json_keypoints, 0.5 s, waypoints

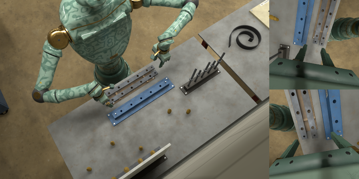R 352 -186 101, 2 20 -98, 100 1 2, 110. L 364 189 184, 0 -18 -98, -100 -1 0, 47. Base. Camera 868 -253 1394, -33 17 -93, 55 83 -4
{"right": {"points": [350.0, -209.9, 218.6, 287.4, -187.1, 99.5, 417.3, -185.7, 102.4]}, "left": {"points": [363.8, 210.2, 301.7, 330.1, 188.6, 183.6, 397.5, 189.0, 183.6]}, "base": [0.0, 0.0, 0.000]}

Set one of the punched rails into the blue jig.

{"right": {"points": [348.0, -210.0, 218.6, 282.6, -189.1, 100.7, 412.6, -187.6, 100.5]}, "left": {"points": [339.3, 209.7, 221.2, 305.6, 188.0, 103.2, 373.0, 188.9, 103.0]}}
